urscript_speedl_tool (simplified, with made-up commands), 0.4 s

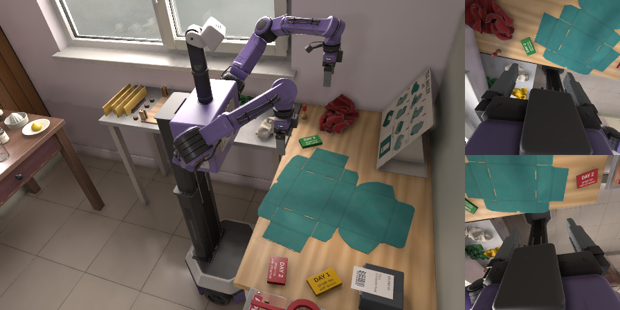R 94 802 946, 0 100 0, -32 0 -95, 94. L 319 773 1306, 0 100 0, -33 0 -95, 94. Base. Camera 1219, -7 66 75, 99 11 0

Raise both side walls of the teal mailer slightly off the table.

right: speedl(in_tool([0.000, 0.000, 0.000, 0.00, 0.00, 0.00]), a=5)
right: rq_move(0)
left: speedl(in_tool([0.064, -0.019, 0.191, 0.06, -0.05, 0.21]), a=5)
left: rq_move(0)
set_base([0.000, 0.000, 0.000])
